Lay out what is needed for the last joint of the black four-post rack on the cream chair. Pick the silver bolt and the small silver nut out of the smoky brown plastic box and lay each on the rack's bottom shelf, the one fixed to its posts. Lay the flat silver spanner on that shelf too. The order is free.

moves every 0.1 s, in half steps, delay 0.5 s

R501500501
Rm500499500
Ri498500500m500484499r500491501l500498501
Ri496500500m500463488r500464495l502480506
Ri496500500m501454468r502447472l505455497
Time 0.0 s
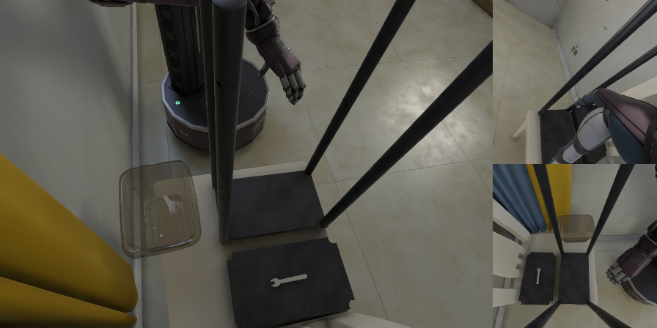C560 R527612368500600500583500444080t513490603i518589604m503590605r489590602l476588586e441575393

Ri497500500m502466464r502458456l506449473
Rm501485474r502482464l503469461
Rm501496489l501491472
Rm500499494l500501487
Rt500501500i500499500r500500496l501501495
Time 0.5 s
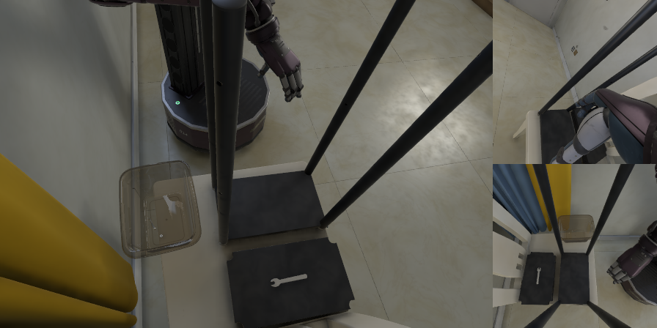C560 R527612368500600500583500444072t513490603i515589604m503560598r489564601l478574591e441575393

R494502497497508497500t500508501i500491500
R483506492491522492500t500512496i500485491
R472510489487532488500t500514490i500485487
R470512489485536487500t500512487i500489489
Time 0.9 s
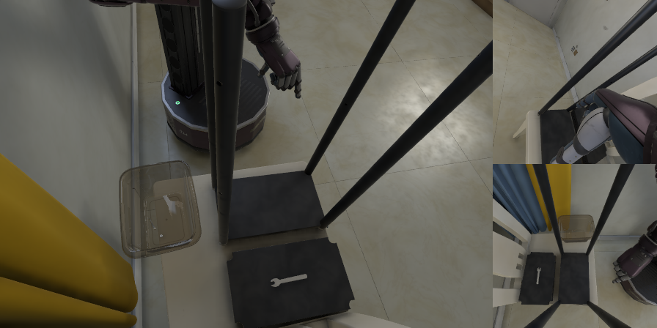C560 R527612368500600500583500444060t513489603i513589604m505536565r491533559l482532553e441575393

R468514490485536487500t500511490i501490495e468524512
R463516494485536490500t501511495i501490499e469498523
R453518496487538491500t501510498i502488499e466482532
R446520497488538492500t501511500i501490500
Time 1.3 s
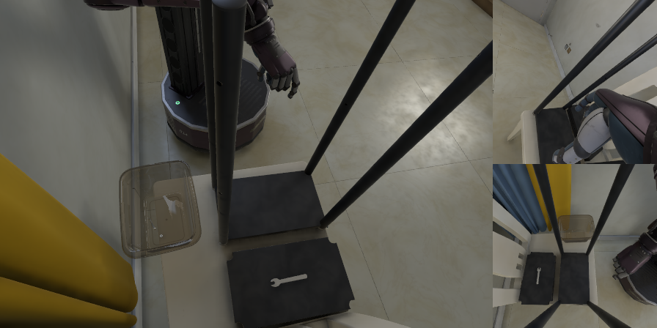C560 R524613366504600496576495436042t513500602i513574600m505536563r491533556l482533550e439577393

R438526501490538493500i501495500
R428530503491540495500i500497500
R419536497493540496500t500503500i500499500
R413544492493540496500t500500498i501492497m500500499r500501499l500500499
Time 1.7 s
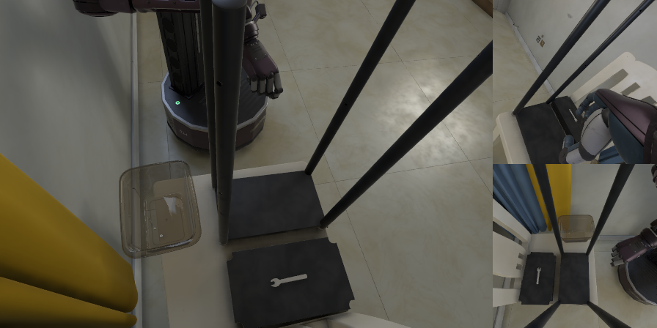C560 R516617364511598482553479418019t514516591i514559592m505536563r492533556l482533550e431581397

R410550484493540499500t500500499i500499500m500501500l500499500
R409552473492540500500t501504498i501495498m500501499r500500499
R413554462490538502500t502513495i502490495m500500498r500500498l500500498
R417556452490536502500t500503499i500498499m501500500r500499500l500501500
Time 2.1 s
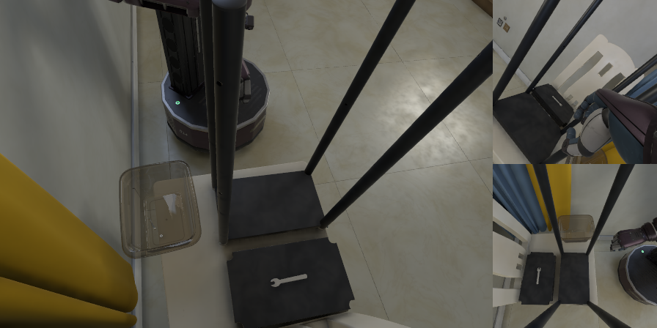C560 R501623363509596473528471408008t514524591i515554592m505536563r492533556l482533550e423577406

R420558442490534502500t499497502i498506502m500500501r500500501l500500501
R424556435490530499500i498508504
R428552428490526496500
R432550423490522491500
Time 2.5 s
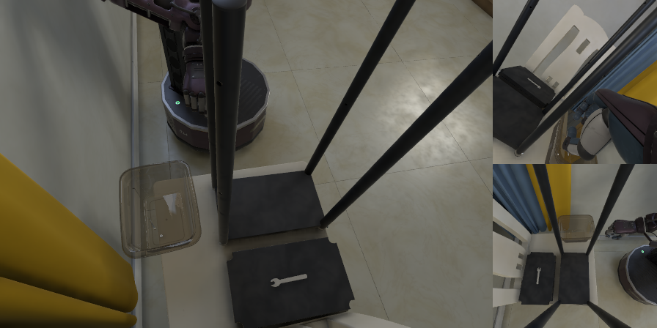C560 R482634358502594466501466406000t515529588i516546589m505537561r492534554l482533549e419576411

R441552415494522486500
R451554411499522483500
R464554411506526484500
R477552421513530482500
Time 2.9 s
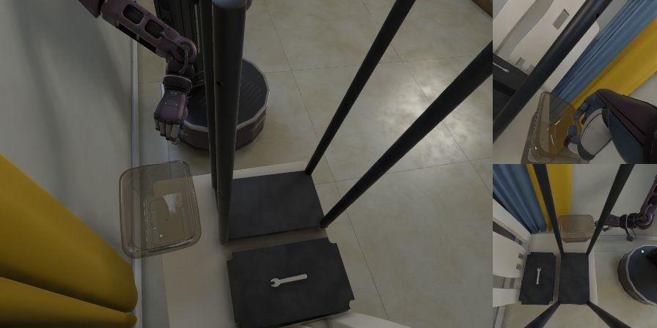C560 R465645344496591459481459411004t514527590i515552592m505537562r492534555l482533550e419580409

R492546431519530482500
R499542441520528483500
R504542447522528485500
R509544451523530483500
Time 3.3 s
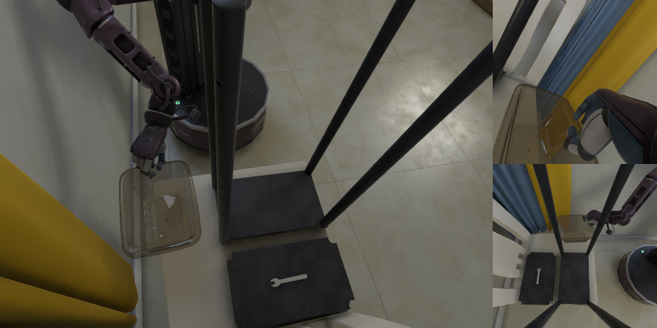C560 R454656327499591459462462416005t514526590i515552592m505537562r492534555l482533550e421588402

R513546455524528482500
R515550460523528480500
R512554468517524483500
R510558477513518488500
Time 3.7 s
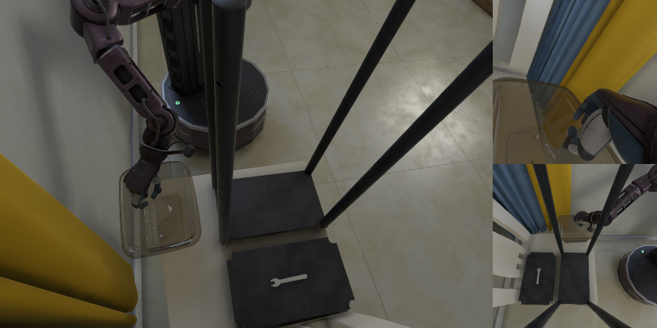C560 R453666314503596472441480422005t514526590i515552592m505537562r492534555l482533550e429598394

R506542487507510493500
R504518496503504497500
hold
R500498503
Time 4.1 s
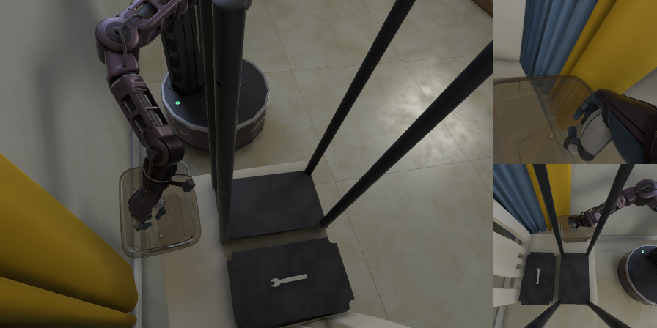C560 R455677306512598487425500433005t514526590i515552592m505537562r492534555l482533550e440610386

hold
R499504501
R501518501
R501536501
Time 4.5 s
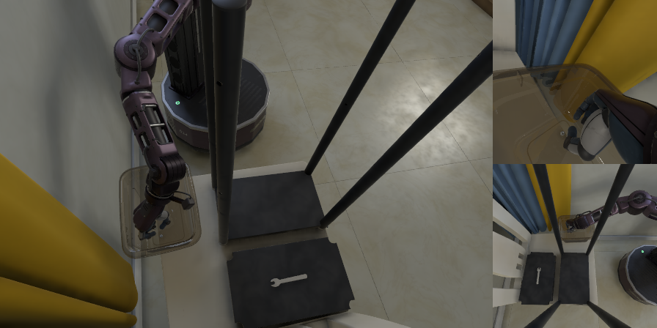C560 R456683304515598490423506437005t514526590i515552592m505537562r492534555l482533550e445615384

R501542501
R501540501
R500534503
R500530503
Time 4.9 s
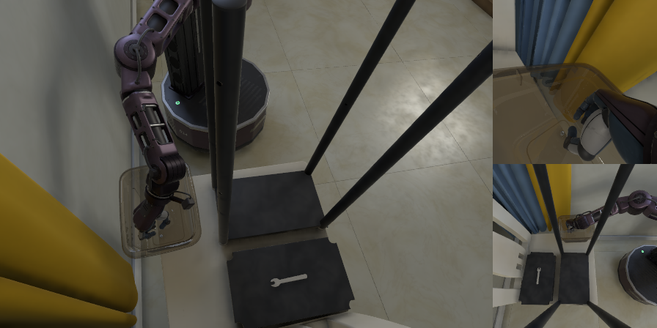C560 R456684304515598490423505437005t514526590i515552592m505537562r492534555l482533550e446616384

R501522501
R501516501
hold
hold
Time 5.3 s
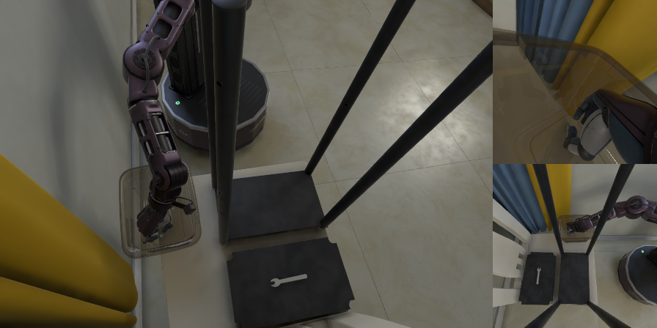C560 R456693304515598490423505437005t514526590i515552592m505537562r492534555l482533550e449620384

hold
Rt500504501i500497501
Rt500505500i500496500
Ri500496500
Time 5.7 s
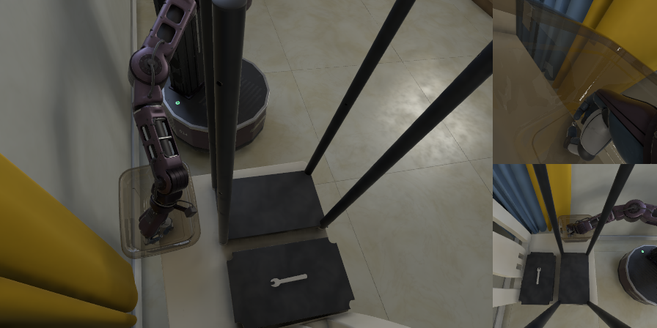C560 R456696304515598490423505437005t514526590i515551591m505537562r492534555l482533550e451623384

Rt500503500i500496501
Rt500503500i500496501
Rt500499500i500499500
R503504503t501502498i501498498m500500498r500500498l500501498
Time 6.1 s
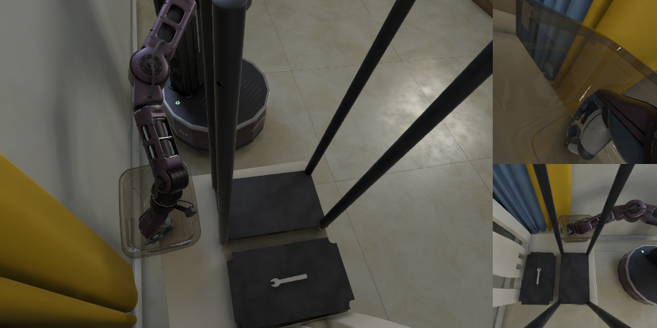C560 R456696304515598490423505437001t514529591i515549591m505537562r492534555l482533550e451623384

Rm500500497l501500498
Rt501504498i501496498r500500497l501500498
R503496503i500496499m500500497l501500498
R503488503r500500498
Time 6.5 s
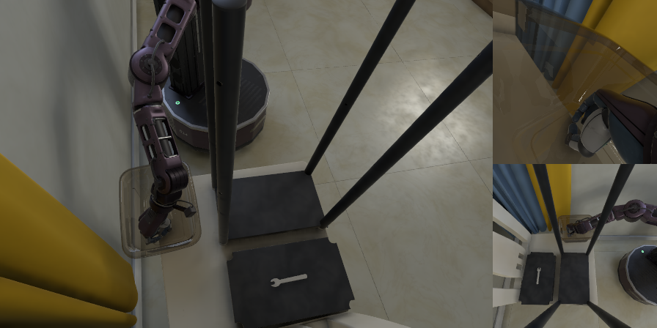C560 R456696304515598490423505437000t514531591i515547592m505537562r492534555l482533550e451623384

R501480501m500500497r500500498l500500498
R500476500t500503499i501497499r500500498l500500498
R501478501t500502499i500498499r500501498
R501480501l500501499
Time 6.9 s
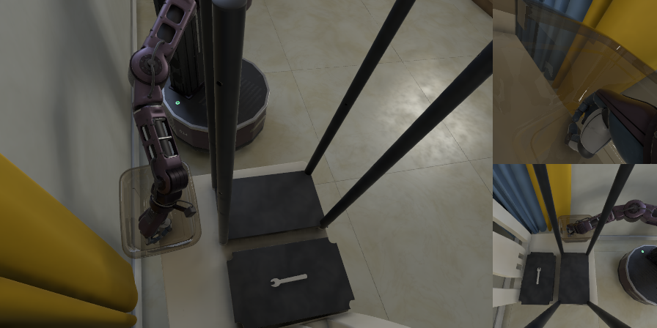C560 R456696304515598490423505437000t515531590i516547591m505537559r492534553l482533548e451623384

R501486501m500500501r500501500l500501500
hold
hold
R499498501
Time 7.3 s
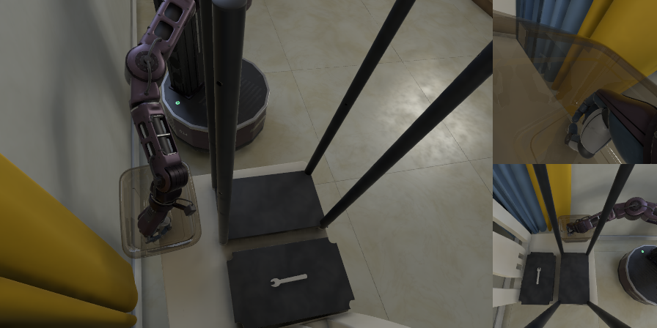C560 R456692304515598490423505437000t515531590i516546592m505537556r492534550l482533546e449620384

hold
hold
R500496503
hold
hold
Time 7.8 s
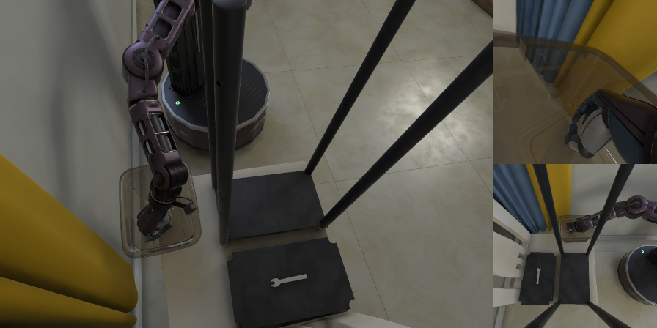C560 R456691304515598490423505437000t515531590i516546592m505537557r492535550l482534545e448619384

hold
R500474506499498501500
R499448513496494504500
R493426526488488511500
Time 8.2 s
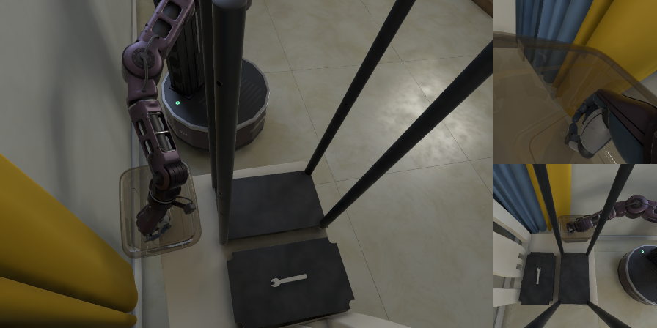C560 R456690304515598490423505437000t515531590i516546592m505537557r492535550l482534545e448619384

R491420537482482514500
R490424547477478517500
R492434551477476517500t500503499i501497498
R495446554475474516500i501496498e451442540
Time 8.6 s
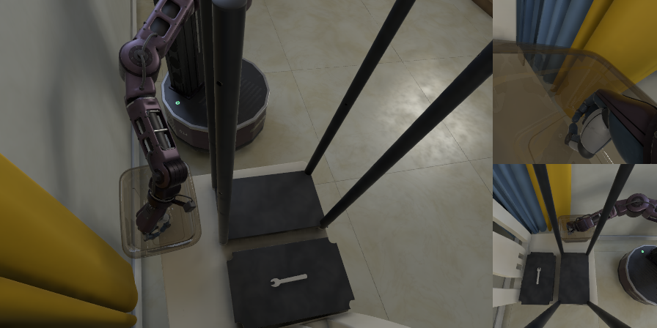C560 R456687305514598489423504436000t515531590i516546592m505537557r492535550l482534545e447618384

R496452555475474516500t500504499m500500499
R499458558477474514500r500501499l500500499
R502460564478472515500i500496497m500501498
R513466573480470514500r500501498
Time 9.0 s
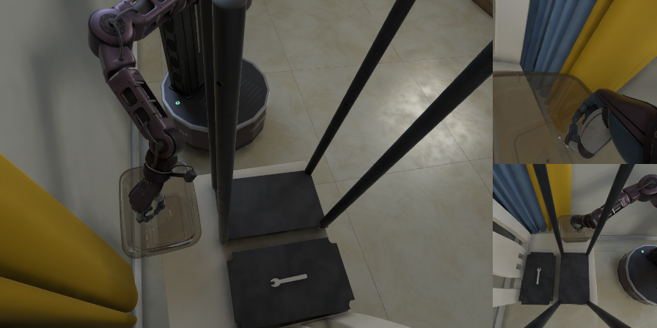C560 R454670314505597475434485426000t515531590i516546592m505537557r492535550l482534545e431600392

R526472579482470514500t501505498
R544486582489472512500
R560500586496472510500
R574514579503472505500
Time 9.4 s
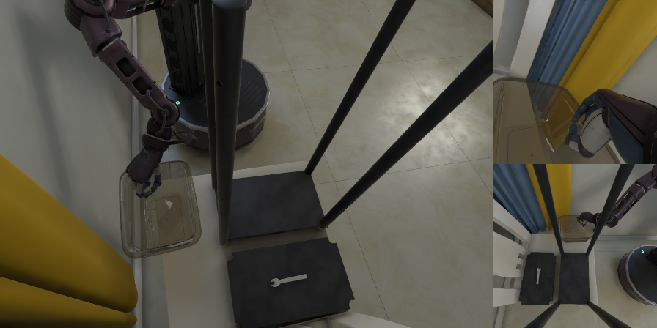C560 R453662323501592461449467420000t514531591i516546592m505537556r492535550l482534545e425592398

R581522572506472503500
R587528564507470498500i500498500l500501499
R590530556507470495500
R595532544508470494500
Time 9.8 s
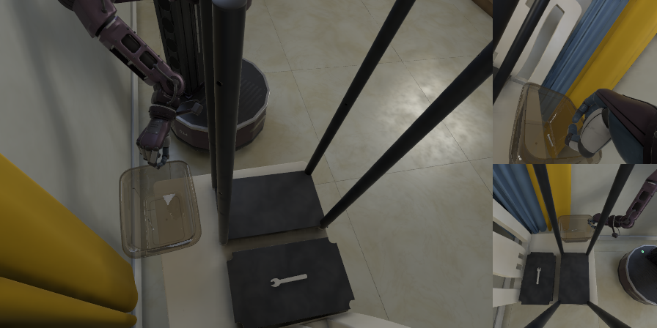C560 R461657342503587452473454415000t514530592i516545590m505538555r492536548l482534544e421585405

R601532531509472492500
R604532510508478494500t500504497i500499500m500500501r500499501l501499501
R604532491510486495500
R600530469511496497500m500499502r500499502l501499502
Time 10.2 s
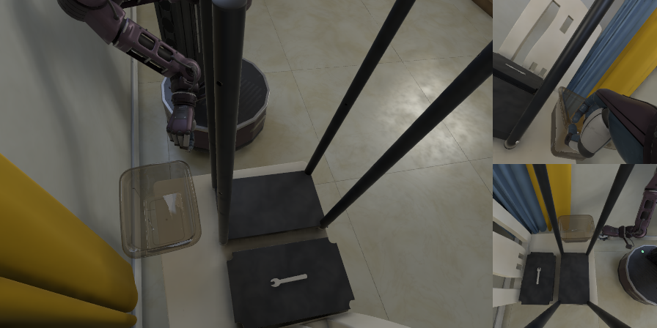C560 R477661354511589456489457410000t514530592i516545590m505538555r492536548l482535544e422588402

R593528449513504501500
R580528432516510503500t501503498i501496498l500500501
R564528426519514503500t501504498
R544534430519516503500m500501499r499501499l500501499
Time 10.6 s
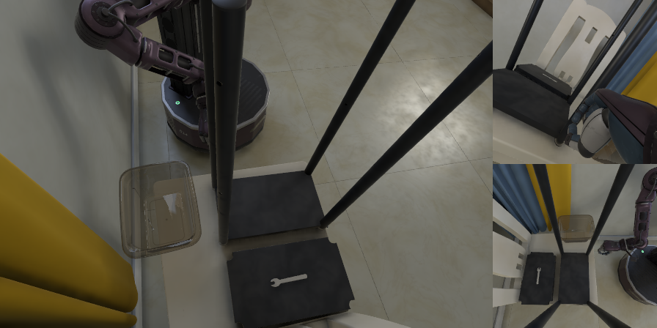C560 R500669359522591465503464407000t514531591i516546592m505538555r492535549l482534544e432603391

R528540439517514505500i501495497m500501498
R513544455513510504500r500501498
R504544474507508501500l500500499
R499538489
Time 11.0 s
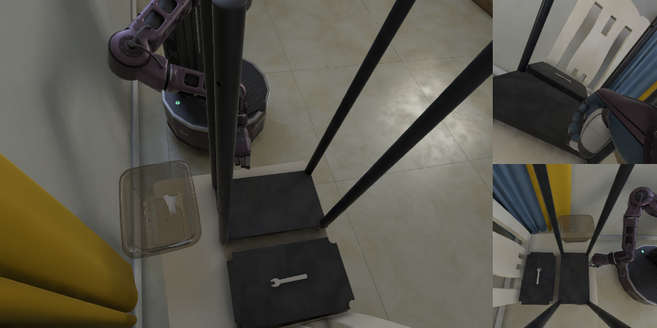C560 R517675346520595475498474403000t514531590i516547592m505537557r492535550l482534546e445616384

R498526496500502500500i500496498
R500514500t501502499i500497498m500500501r500499501
Rl500500501
Rm500499502r500499502
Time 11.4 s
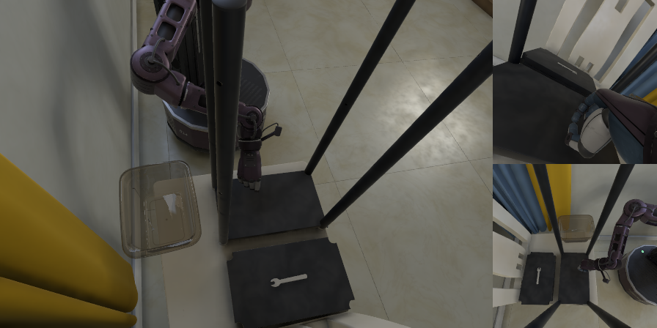C560 R521685337516597483491484402000t514531590i516546592m505538555r492536549l482535544e454622383

Rl501499502
hold
R500500500
Rt500502499i501498499
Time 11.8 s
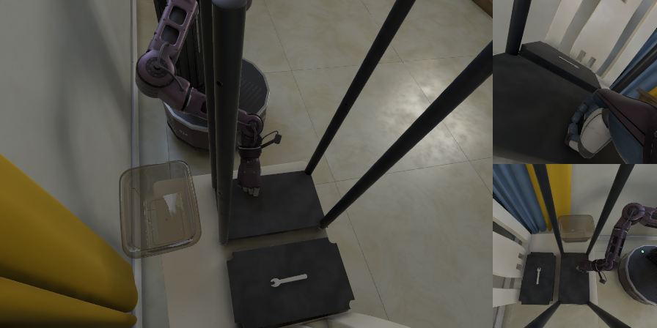C560 R521688336516597483490485402000t515531590i516547592m505537555r492535549l482534544e455624383

Rt500501500i500499500
Rt500499500i500501500
Rt500496500i499503500
Rt500495500i499505500
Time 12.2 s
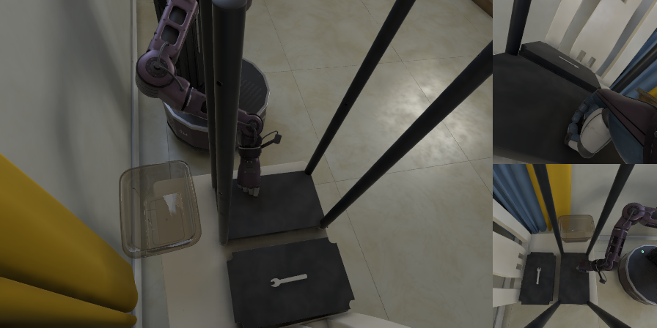C560 R521688336516597483490485402000t515531590i516547592m505536557r492535550l482534546e455624383

hold
Rt500496501
hold
R500498500t500497501
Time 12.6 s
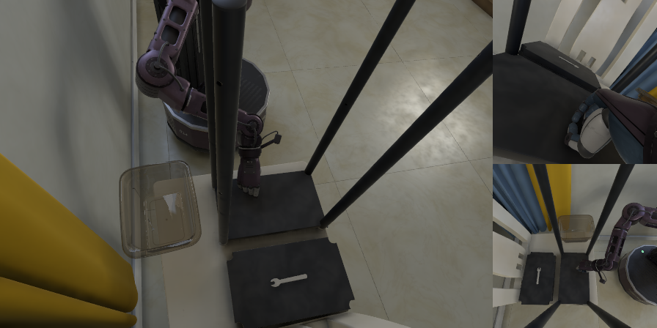C560 R521688336516597483490485402000t515530590i516548592m505536557r492535551l482533546e455624383

R500488500
R500476503499500501500
R500458503490500502500t500500501i500501500m500500502r500500501l500500501
R501446501483500501500t500501500m500500503r500499502
R501442501480500501500m500500504r500499504l500500501
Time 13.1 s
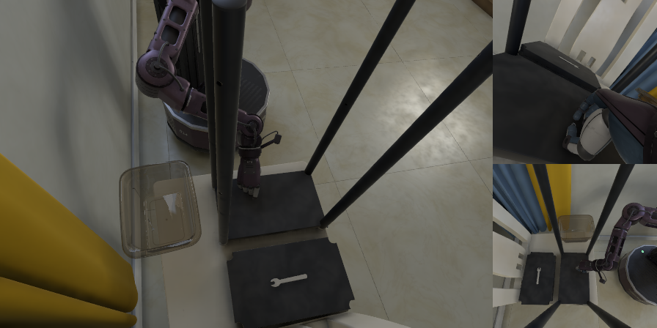C560 R521688336516597483490485402005t515526590i515552592m505536557r492535551l482533546e455624383

R501446501483500501500m500500503l500500501
R501466501l500500501
R500486500m500500502r500500501l500500501
R500496500499500501500l500500501
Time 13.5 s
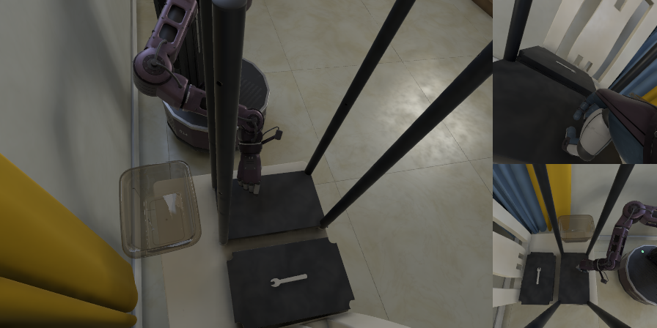C560 R521681336515596477490479403007t515525591i515553592m505536558r492534552l482533547e453622383

Rl500500501
Rl500500501
Rt503502501i500503501
Rt519511502i498517507m499501512r500500506l500500502
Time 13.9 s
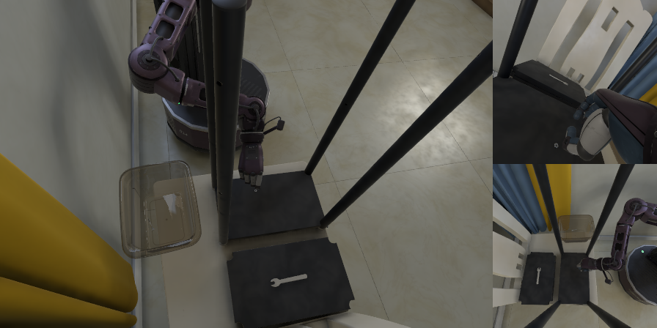C560 R521673336515594470491471405006t515525591i515553592m505536561r492533555l482533548e452620383

Rt534525496i500542505m498525538r498506527l500499513
Rt535538484i505555493m498569537r495540545l493518535
Rt519545474i507543487m499584511r491580524l484555530
Rt500538474i507522488m500562487r494579498l484564510
Rt489525483i504508493r500544485l490549487
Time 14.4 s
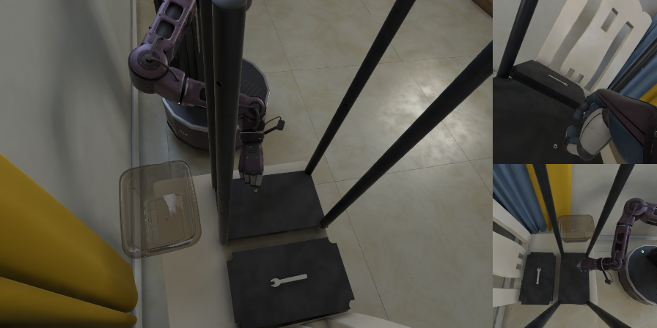C560 R521673336514594470491471405006t517527591i515555593m505536563r492533555l482533549e452620383

Rt491510494i502502498m501506495r501511492l498520487
Rt495499503i502495505m500480512r501494504
Rt495491510i502485512m500433510r503454514l502483511
Rt489485514i502482513m501415477r507421492l510445508
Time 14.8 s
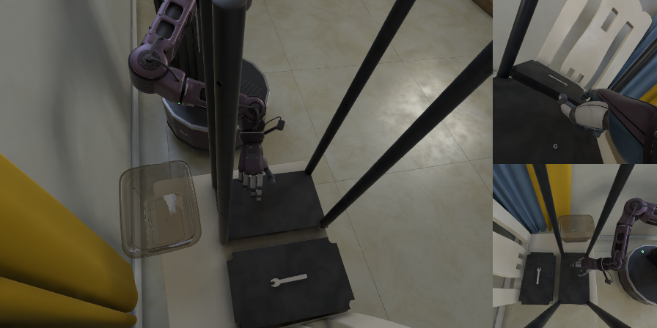C560 R521673336514594470491471405029t558570574i519613589m503610600r484592600l471568589e452620383

Rt483484512i502487508m501438453r507429459l515433481
Rt484490506i501491504m501477459r506464453l511454460
Rt492495502i500493503l507485468
Rm500500494
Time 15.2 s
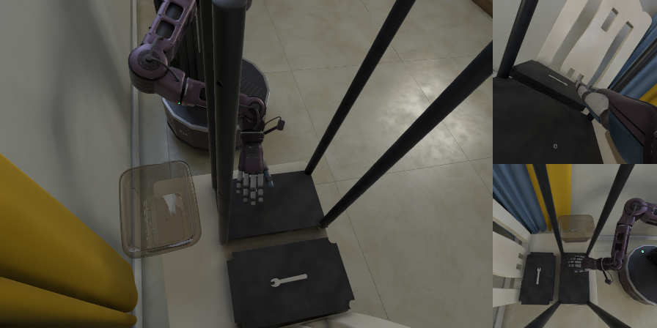C560 R521673336514594470491471405015t547585565i523614589m503610600r485611591l466600574e452620383

Rt500498500m500501495r500500495l501501495
R492500517499496499500t500498500r500501496
R480500546494488497500t499498500
R462500573493482496500
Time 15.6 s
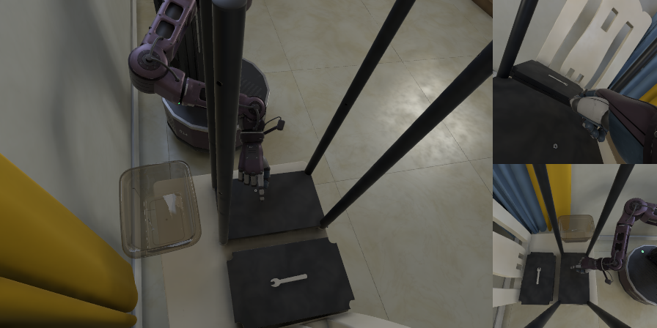C560 R521673336514594470491471405000t529568579i525596600m505533560r492531557l481530554e452620383

R447498587491478498500
R434496589491478498500
R426494586493480499500
R416492573493484502500
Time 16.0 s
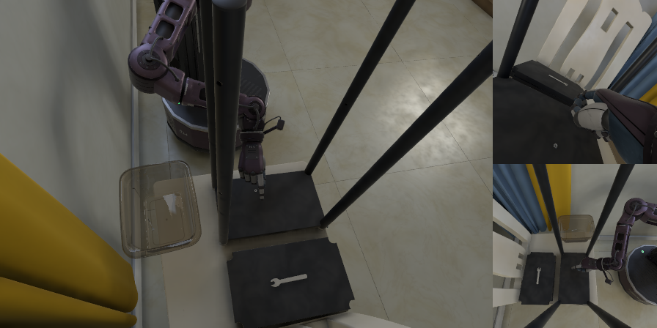C560 R520673337515594470492471405000t528567579i524593602m505534554r492531551l482531547e451619383

R407486559492490503500e443432540
R402480538492500506500e451434542
R397472516493510507500
R400468489496520510500
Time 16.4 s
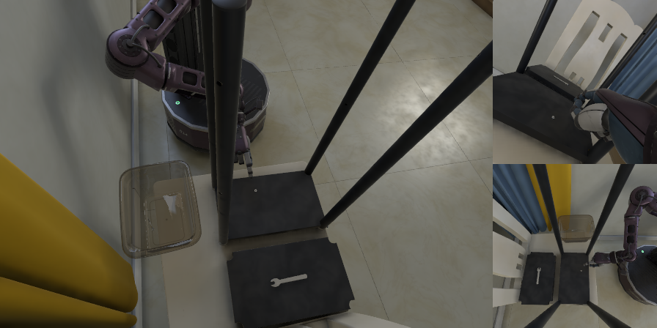C560 R510673353521592466504464407000t527565579i524593602m505534554r492532550l482531546e439611387

R409464461496530510500
R416466441496536510500
R422470428498538509500
R428476422499536504500
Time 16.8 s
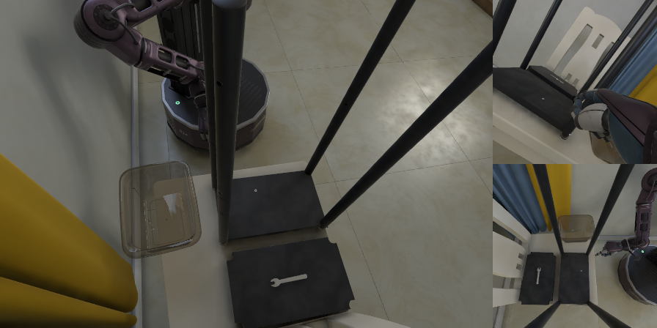C560 R489669365521590461511459410000t527565579i524593602m505534554r492532550l482531546e426594397

R430486419501534501500
R436496421507534498500
R449506431515534495500
R464512441521530495500
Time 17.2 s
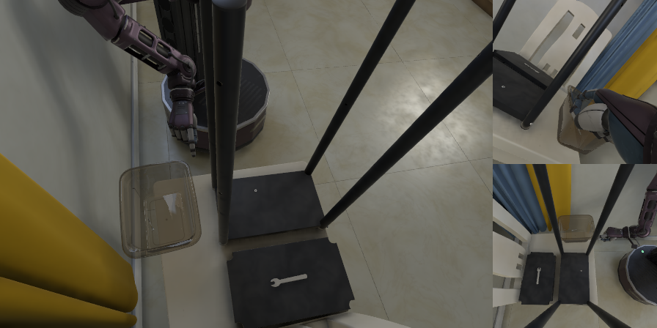C560 R472663358509590457497457410000t527565579i524593602m505534554r492532550l482531546e422585403

R479516454525526493500
R491518462528524490500
R495518466529524488500
R500520470529522488500
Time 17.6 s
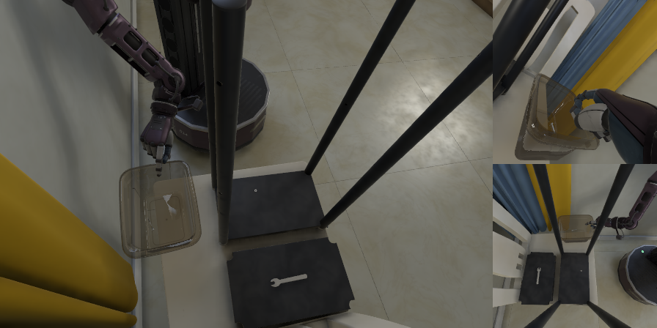C560 R455661340496591460472460413000t527565579i524593602m505534554r492532550l482531546e422583404

R503524473529520488500
R504528471530518487500
R504532471530518487500
R506540476528516487500
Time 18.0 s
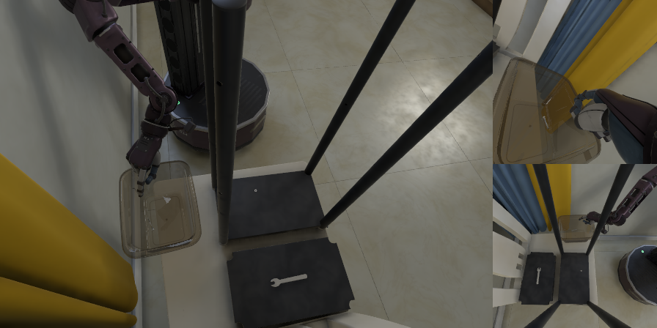C560 R451664331496598478453479414000t527565579i524593602m505534554r492532550l482531546e425587399

R505548483521512489500
R504542490512508492500
R503522497
hold
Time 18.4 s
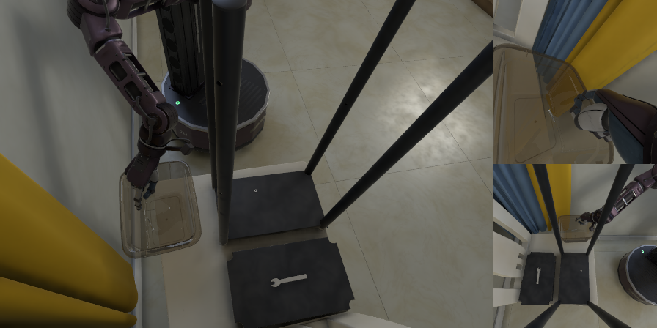C560 R451670325504600500441502420000t527565579i524593602m505534554r492532550l482531546e430595394

R500498500500500500500
hold
R501498501
R500500503
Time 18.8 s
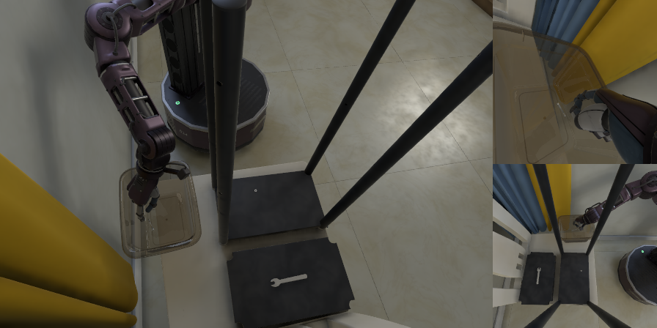C560 R452679323511598513435518426000t527565579i524593602m505534554r492532550l482531546e434602390

R499514501
R499528499
R500534500
R500532500
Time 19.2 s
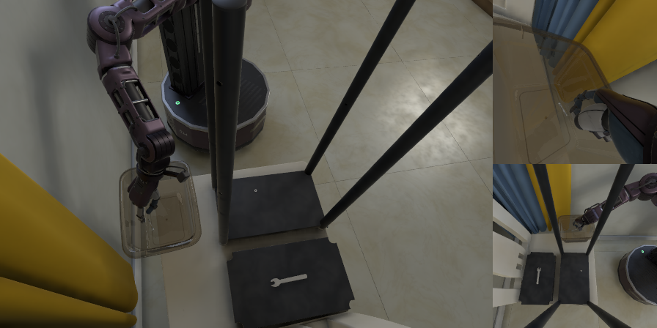C560 R452679322512598514435518426000t527565579i524593602m505534554r492532550l482531546e434603390

R499528501
R500524500
R501518501
R503514500
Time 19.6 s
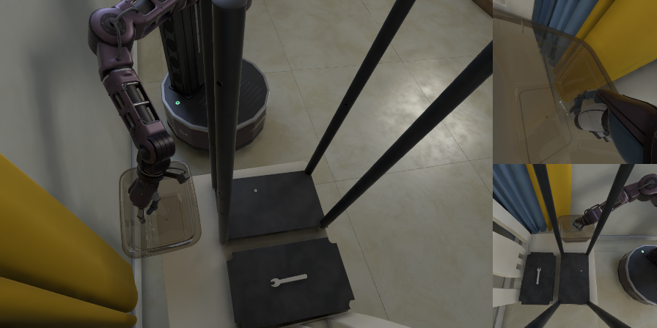C560 R452683322512598514435518426000t527565579i524593602m505534554r492532550l482531546e435605389

R510508501
R518502500
R523498499
R525498499
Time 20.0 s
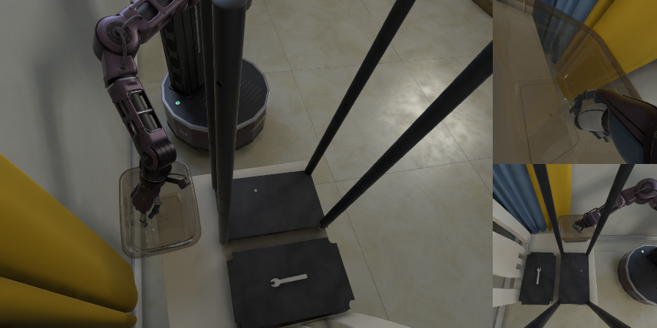C560 R452688322512598514435518426000t527565579i524592602m505534554r492532550l482531546e436608388

R525498499
R525498499
R525498499
R525500499
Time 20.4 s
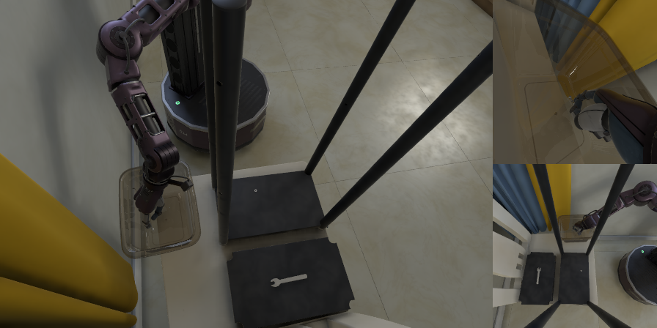C560 R453690322512598513435518426000t527565579i524592602m505534554r492532550l482531546e437609388

R523500499
R520496499
R511484499499502499500
R500466497496504499500
